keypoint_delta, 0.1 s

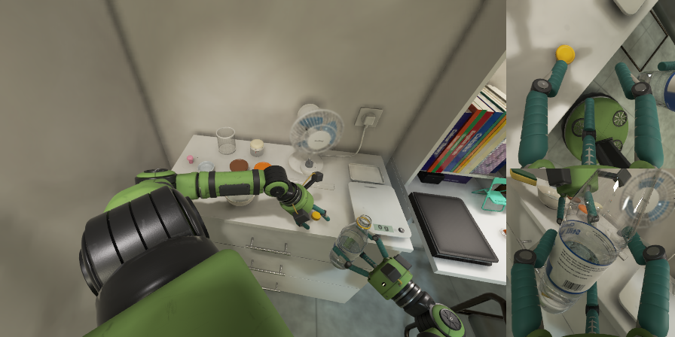R 254 548 280, -56 0 83, 41 -86 29, 83. L 194 596 380, 61 79 5, 72 -53 -44, 66. Camera 662, 0 71 71, 100 0 0

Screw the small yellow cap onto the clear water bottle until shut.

R500500500503492502497506497 L530481520463542497445514495
